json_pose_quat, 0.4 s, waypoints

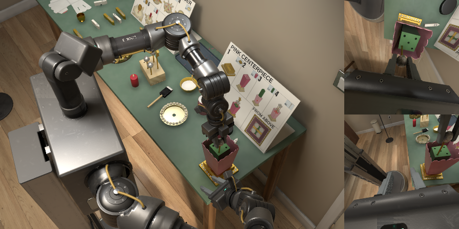R 374 -170 271, -26 78 -57, 95 31 0, 45. L 486 -35 269, 4 -19 -98, 98 20 0, 26. Base. Camera 90 -694 1565, 18 54 -82, 92 -40 -6
{"right": {"position": [0.374, -0.170, 0.271], "rotation": [0.377, -0.518, -0.717, -0.275], "gripper": 0.045}, "left": {"position": [0.486, -0.035, 0.269], "rotation": [0.076, 0.631, 0.770, -0.061], "gripper": 0.026}, "base": [0.000, 0.000, 0.000]}

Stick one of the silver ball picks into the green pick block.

{"left": {"position": [0.485, -0.035, 0.253], "rotation": [0.078, 0.630, 0.770, -0.061], "gripper": 0.022}}
